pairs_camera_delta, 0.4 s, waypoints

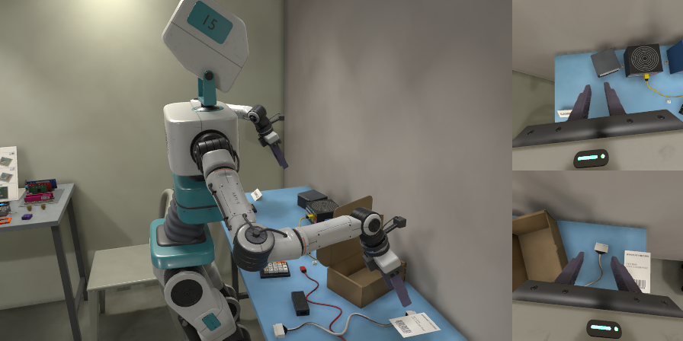R 386 332 1140, 45 80 40, 20 35 -92, 66. L 118 -28 1832, 44 79 42, 31 31 -90, 32. Base. Camera 784, -2 -94 -33

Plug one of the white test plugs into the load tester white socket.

R: position x=+24 y=+34 z=+11 rotation rx=-1.5 ry=+4.2 rz=+1.8 | L: position x=-21 y=-22 z=+60 rotation rx=+0.2 ry=-0.1 rz=-0.8 grip=+74 | base forward=+0 left=+0 turn_left=+0.0
